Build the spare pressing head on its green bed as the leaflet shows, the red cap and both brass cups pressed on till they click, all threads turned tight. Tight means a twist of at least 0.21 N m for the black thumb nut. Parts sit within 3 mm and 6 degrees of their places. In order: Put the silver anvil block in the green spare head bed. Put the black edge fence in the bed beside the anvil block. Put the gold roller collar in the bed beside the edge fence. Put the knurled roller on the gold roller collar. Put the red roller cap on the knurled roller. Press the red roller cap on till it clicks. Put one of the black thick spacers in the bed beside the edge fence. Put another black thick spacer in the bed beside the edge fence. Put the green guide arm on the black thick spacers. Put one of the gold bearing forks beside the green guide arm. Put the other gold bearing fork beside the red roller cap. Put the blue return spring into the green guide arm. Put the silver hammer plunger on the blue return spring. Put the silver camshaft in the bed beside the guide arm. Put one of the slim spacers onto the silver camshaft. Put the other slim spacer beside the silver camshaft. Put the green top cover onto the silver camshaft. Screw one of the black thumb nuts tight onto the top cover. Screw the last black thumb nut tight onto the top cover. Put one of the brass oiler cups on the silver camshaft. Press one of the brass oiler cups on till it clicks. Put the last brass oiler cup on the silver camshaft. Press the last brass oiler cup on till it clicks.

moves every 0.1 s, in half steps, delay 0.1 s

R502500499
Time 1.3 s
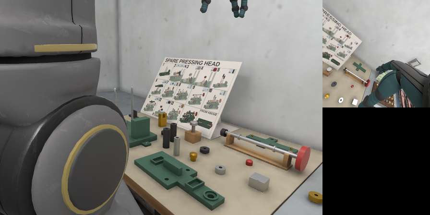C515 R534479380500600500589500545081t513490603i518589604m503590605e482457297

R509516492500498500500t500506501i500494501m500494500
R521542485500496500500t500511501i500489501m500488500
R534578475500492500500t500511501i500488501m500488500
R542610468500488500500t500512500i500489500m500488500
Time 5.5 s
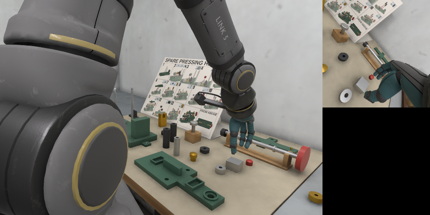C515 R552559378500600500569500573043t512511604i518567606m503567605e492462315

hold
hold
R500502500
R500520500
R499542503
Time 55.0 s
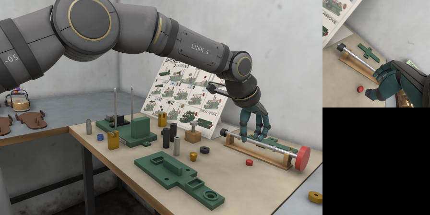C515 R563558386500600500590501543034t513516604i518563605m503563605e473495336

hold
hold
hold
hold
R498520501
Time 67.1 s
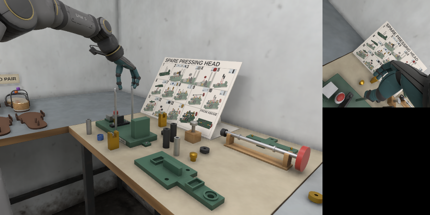C515 R471532450500600500576500565042t513512605i518567605m504567605e430485356

R611496425
R614516425
R612534426e536484474
R609546428e537492480
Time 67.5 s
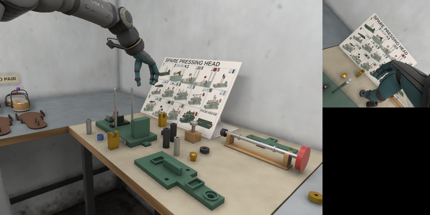C515 R491529437500600500576500565042t513512605i518567605m504567605e436478348

R598564435
R586578442
R560584460
R537576476
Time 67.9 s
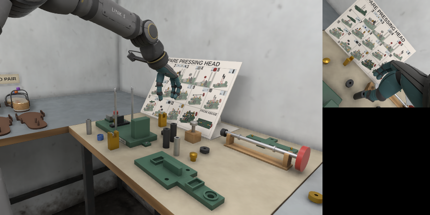C515 R509540425500600500576500565042t513512605i518567605m504567605e443477345

R514550489
hold
R502504499
hold
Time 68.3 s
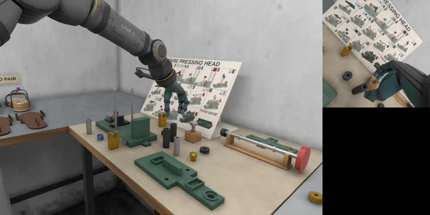C515 R513550422500600500576500565042t513512605i518567605m504567605e446479346

hold
R500520500
R499542498
R499556498
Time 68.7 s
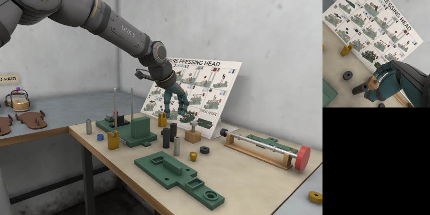C515 R513552422500600500576500565042t513512605i518567605m504567605e446480346

R501550497
R502536499
R502522499
hold
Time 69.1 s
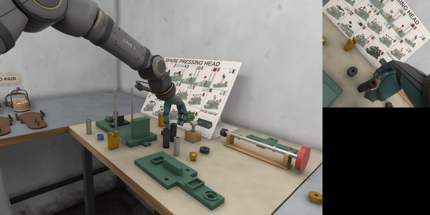C515 R513561422500600500576500565042t513512605i518567605m504567605e447483349

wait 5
R500498500
hold
hold
R499500498
hold
hold
Rt502514500i500488500m500488500
